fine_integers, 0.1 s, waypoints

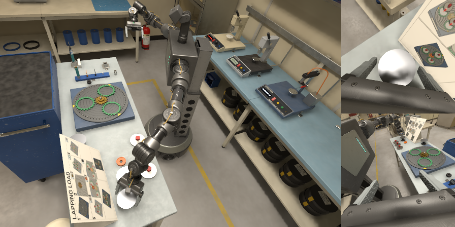R 390 -197 329, -12 87 -48, 99 16 4, 110. L 365 935 64, 25 41 -87, 85 -52 0, 110. Base. Camera 306 1244 1093, -15 -65 -75, -99 6 14
38950,-19747,32919,-14087,-16911,-8830,11000,36526,93472,6396,-24616,-13835,-6345,11000,0,0,0

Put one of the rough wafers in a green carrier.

38966,-19777,32905,-14085,-16911,-8834,11000,36526,93472,6396,-24716,-13721,-6459,10700,35,1,4
